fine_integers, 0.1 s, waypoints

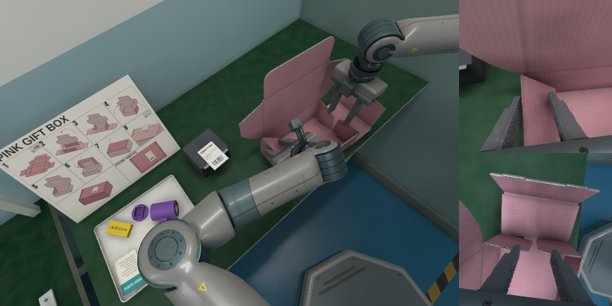R 651 -126 848, 1 0 -100, -99 -14 -1, 53. L 660 106 822, 66 2 -75, 14 -98 10, 47. Base. Camera 373 322 1441, 48 -11 -87, -42 -90 -12
65148,-12555,84781,-23702,20487,-80,5340,66033,10555,82191,28885,2659,10838,4666,0,0,0

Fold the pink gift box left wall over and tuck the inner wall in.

65102,-12565,83906,-23800,20501,74,5405,65992,12344,78991,28897,2107,13466,659,18,-13,-1
